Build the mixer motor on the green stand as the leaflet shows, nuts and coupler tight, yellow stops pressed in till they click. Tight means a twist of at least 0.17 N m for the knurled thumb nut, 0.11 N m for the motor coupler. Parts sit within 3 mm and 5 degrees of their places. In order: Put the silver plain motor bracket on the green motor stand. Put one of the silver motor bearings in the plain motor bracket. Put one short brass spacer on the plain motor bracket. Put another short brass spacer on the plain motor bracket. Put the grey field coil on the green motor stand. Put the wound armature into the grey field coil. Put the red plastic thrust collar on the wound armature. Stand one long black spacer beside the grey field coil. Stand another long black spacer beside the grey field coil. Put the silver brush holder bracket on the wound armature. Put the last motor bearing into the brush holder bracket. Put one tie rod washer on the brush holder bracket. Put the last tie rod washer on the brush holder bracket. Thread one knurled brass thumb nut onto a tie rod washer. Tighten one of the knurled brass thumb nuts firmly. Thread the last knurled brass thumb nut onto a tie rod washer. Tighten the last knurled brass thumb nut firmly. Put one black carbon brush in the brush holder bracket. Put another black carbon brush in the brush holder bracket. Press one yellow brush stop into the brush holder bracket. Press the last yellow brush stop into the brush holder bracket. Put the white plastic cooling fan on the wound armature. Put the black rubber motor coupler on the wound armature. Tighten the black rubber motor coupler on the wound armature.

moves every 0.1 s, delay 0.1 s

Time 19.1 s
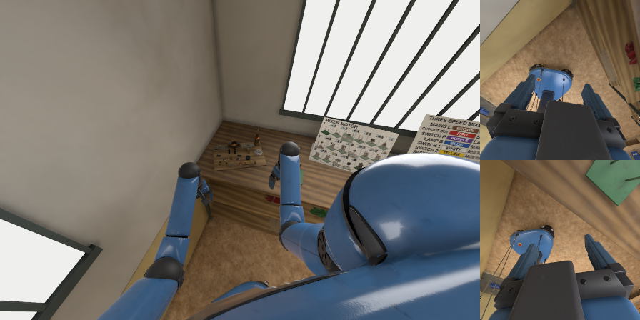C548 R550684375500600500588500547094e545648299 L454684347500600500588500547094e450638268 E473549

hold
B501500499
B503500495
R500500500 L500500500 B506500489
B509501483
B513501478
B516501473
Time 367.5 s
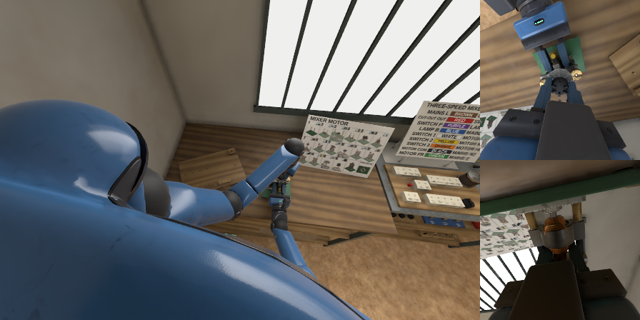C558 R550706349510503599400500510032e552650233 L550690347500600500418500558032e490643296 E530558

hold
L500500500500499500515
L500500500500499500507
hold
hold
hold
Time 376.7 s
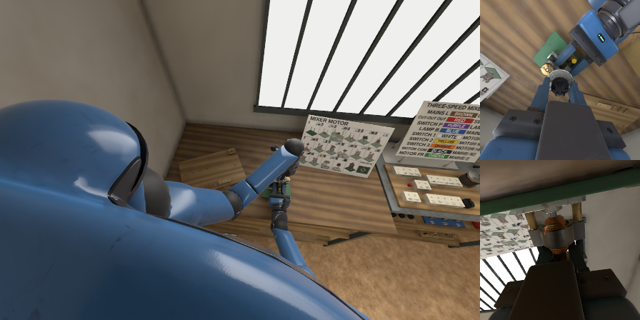C558 R550706349510503599400501510032e552650232 L550690347500600500416500446039e490643296 E530558

L500500500500445500500
L500500500500445500500
L499500500500445500500
L500500499500445500500
L500500499499446500500
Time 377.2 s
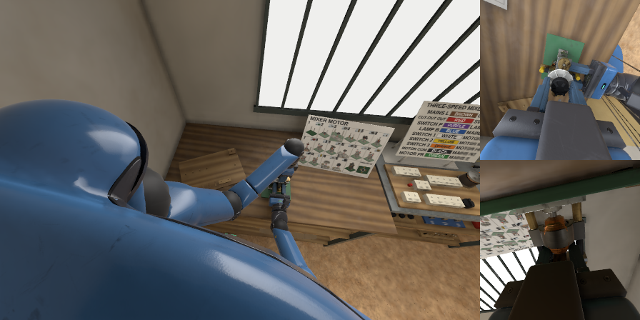C558 R550706349510503599400501510032e552650232 L550690347500600500505500400039e490643296 E530558

L500500500499446500500
L500500501500445500500
L500500500500445500500
L500499499500445500500
L500499500500445500500
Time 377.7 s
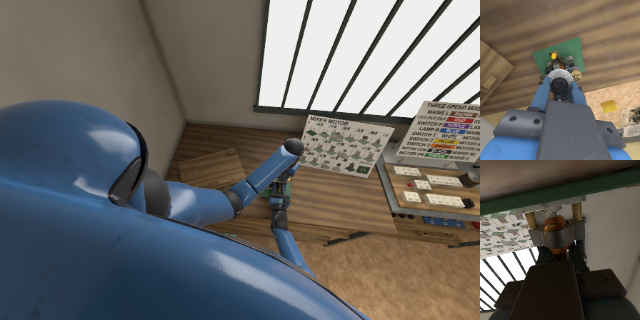C558 R550706349510503599400501510032e552650232 L550690347500600500588500453039e490643296 E530558

L500500500500445500500
L500500500500446500500
L500500500500445500500
L500500500500445500500
L500500500500445500500
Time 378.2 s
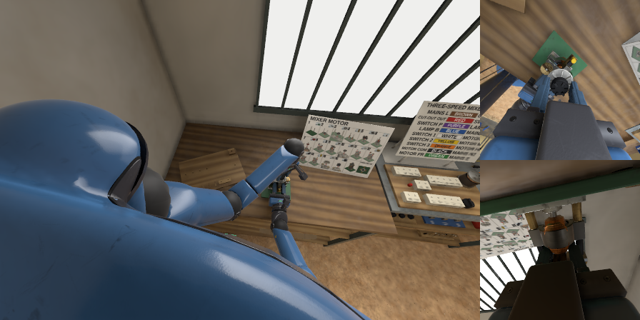C558 R550706349510503599400501510032e552650232 L550690347500600500585500553039e490643296 E530558

L500500500500446500500
L500500500500445500500
L500499500500446500500
L500499500500451500500
L500500500500458500500
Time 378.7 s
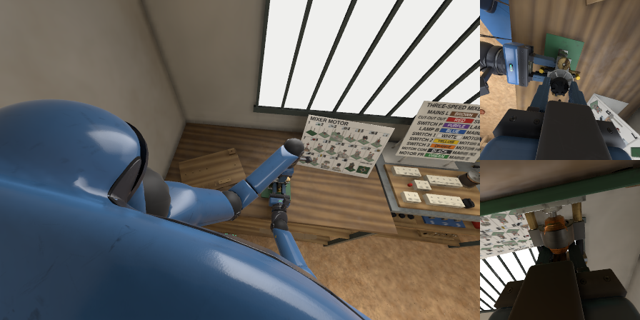C558 R550706349510503599400501510032e552650232 L550690347500600500499500600039e490643296 E530558

L500500500500475500500
L500500500500491500500
hold
L500500500500500500461
hold
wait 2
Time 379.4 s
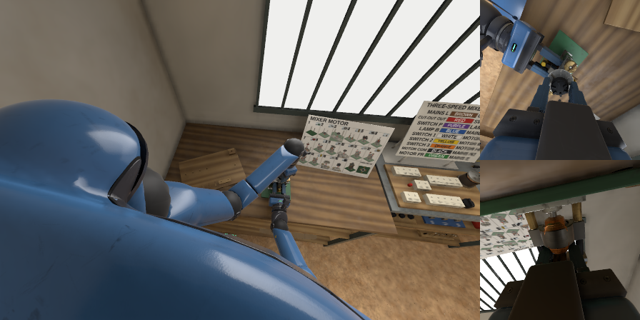C558 R550706349510503599400501510032e552650232 L550690347500600500467500595039e490643296 E530558

hold
hold
L500499500500501500500
L500499500500506500500
L500499500500514500500
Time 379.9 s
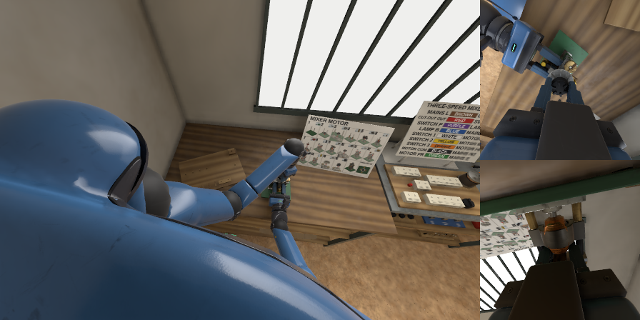C558 R550706349510503599400501510032e552650232 L550690347500600500468500595032e490643296 E530558

L500500500500531500500
L500500500500547500500
L500500500500553500500
L500500500500554500500
L500500500500555500500
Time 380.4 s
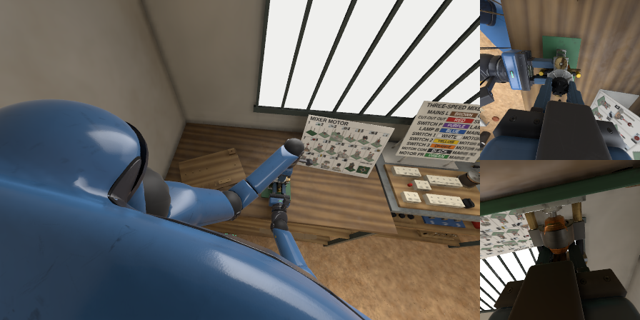C558 R550706349510503599400501510032e552650233 L550690347500600500532500595032e490643296 E530558

L500500500500555500500
L500500500500555500500
L500500500500555500500
L500500500500555500500
L500500500500555500500
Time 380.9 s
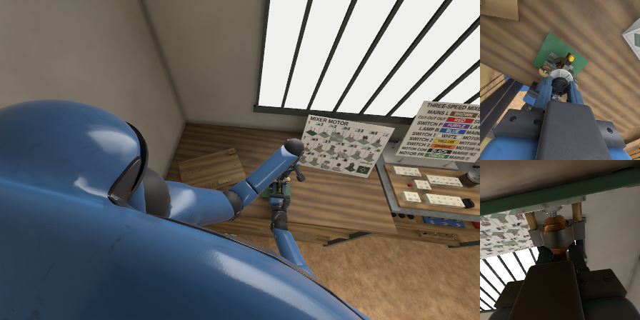C558 R550706349510503599400500510032e552650232 L550690347500600500598500520032e490643296 E530558

L500500500500554500500
L500500500500555500500
L500500500500555500500
L500500500500553500500
L500500500500544500500
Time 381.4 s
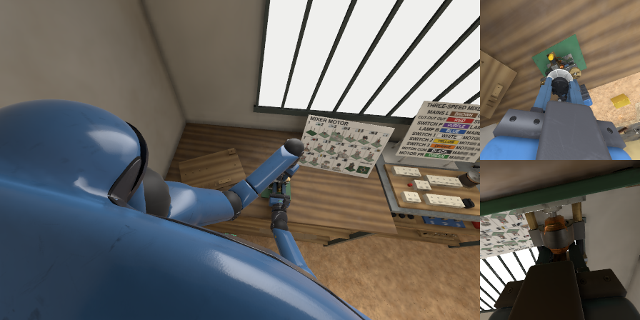C558 R550706349510503599400500510032e552650232 L550690347500600500567500425032e490643296 E530558

L500500500500534500500
L500500500500529500500
L500500500500529500500
L500500500500529500500
L500500500500529500500
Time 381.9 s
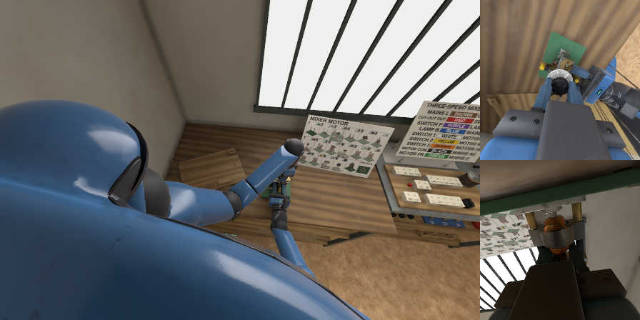C558 R550706349510503599401500510032e552650233 L550690347500600500505500400032e490643296 E530558

L500500500500529501500
R499502499499500500500 L500500500500527501500
L500500500500518500500
hold
hold
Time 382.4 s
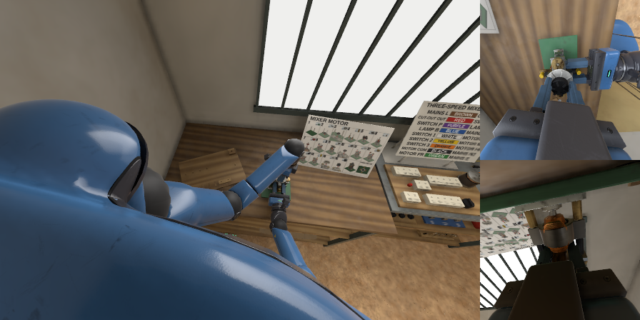C558 R550705349512502599401500512030e552650233 L550690347499600500460500408033e490643296 E530558

R499502500499498500514 L500499500500502500515
R499502500499498500507 L500499500500502500510
hold
hold
hold
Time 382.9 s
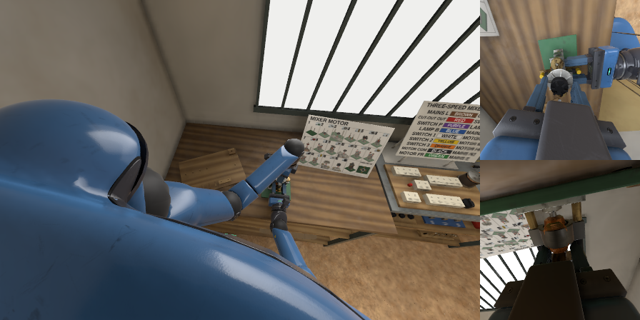C558 R550706349511503599401501511037e552650232 L550690347500600500458500409048e490643296 E530558

L500500500
hold
L500500500500500500505
hold
hold
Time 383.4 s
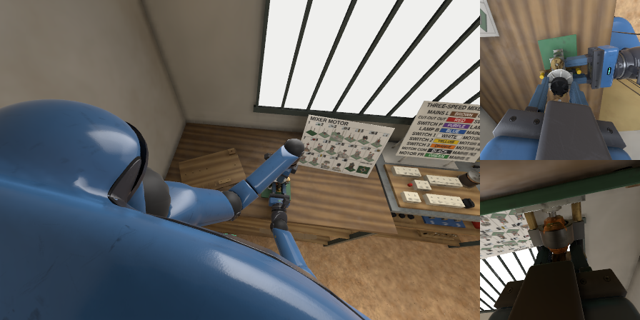C558 R550706349510503599401501510037e552650232 L550690347500600500458500409043e490643296 E530558

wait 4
R499500491 L500490500
R498500483 L500480500
R497499477 L501472500501500498500
R497498474 L501470499502500497500
R497498472 L503473499503500496500
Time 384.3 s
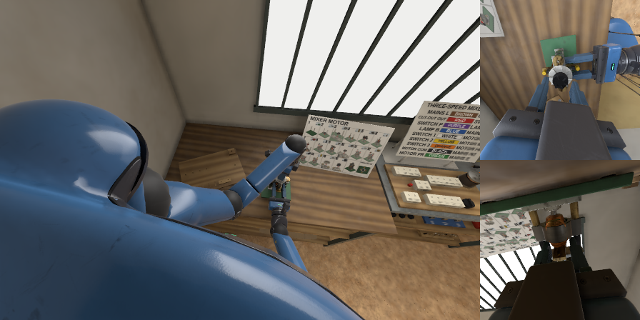C558 R549706343510503599401501510037e553651225 L550683347501600501458501409043e490642296 E530558

R497498472 L504480499504500496500
R497499473 L501487500503500496500
R497500476 L498493502503500497500
R497499481 L498497502
R498499486 L499499501
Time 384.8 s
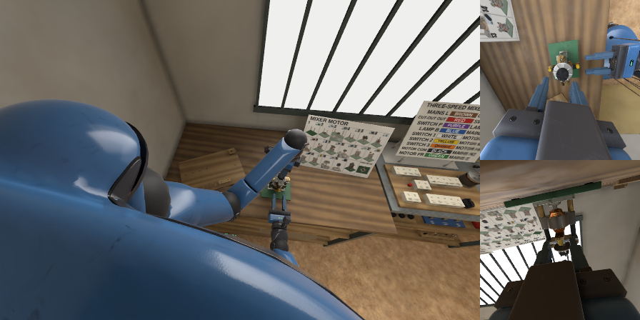C558 R548705328510503599401501510037e556651211 L551673348508599507458510410043e489643295 E530558

R499500492
R500500498
hold
hold
hold
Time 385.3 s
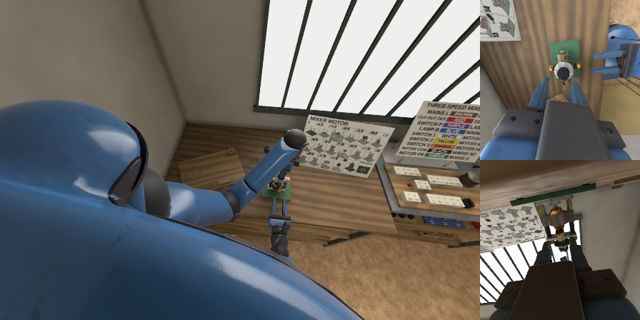C558 R547705324510503599401501510037e557651208 L550672348508599508459510410043e489643295 E530558

hold
hold
hold
hold
hold
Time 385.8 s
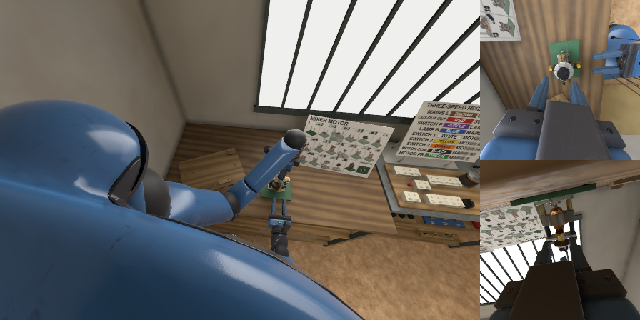C558 R547705324510503599401501510037e557651208 L550672348508599508459511410043e489643295 E530558

done
